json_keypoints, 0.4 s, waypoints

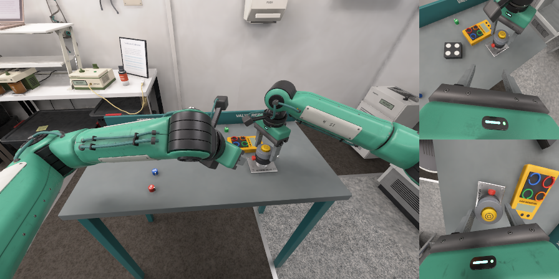R 598 -206 76, 0 0 -100, 91 42 0, 72. L 485 -62 168, 52 -43 -74, -64 -77 0, 64. Camera 141 -2 511, 77 -1 -64, -1 -100 0
{"right": {"points": [598.0, -206.1, 196.5, 556.0, -225.0, 76.5, 639.2, -186.5, 76.4]}, "left": {"points": [422.9, -11.2, 257.1, 458.6, -94.8, 168.2, 512.2, -30.1, 168.6]}}

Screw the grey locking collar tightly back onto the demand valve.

{"right": {"points": [598.1, -204.1, 196.5, 586.0, -247.9, 76.4, 609.2, -159.3, 76.6]}, "left": {"points": [422.6, -10.3, 256.5, 457.8, -94.1, 167.6, 511.8, -29.7, 168.0]}}
